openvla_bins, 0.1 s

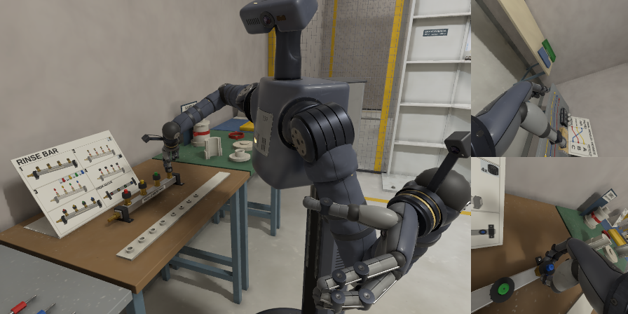R -302 50 1353, 2 95 32, -33 -29 90, 23, tips 14 26 124, 25 63 125, 6 64 125, -9 40 58, -21 40 53. L 99 98 355, -100 -4 4, 6 -63 78, 96, tips 15 12 123, 21 -106 124, 4 -106 125, -13 -107 122, -28 -104 102. Base. Camera 575, -3 -94 -33

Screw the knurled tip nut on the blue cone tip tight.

128 129 128 130 165 142 20 128 128 128 128 128 128 128 128 128 127 129 127 128 129 127 128 128 128 128 128 128 255 128 128 128 128 128 128 128 128 128 128 128 128 128 128 128 128 128 128
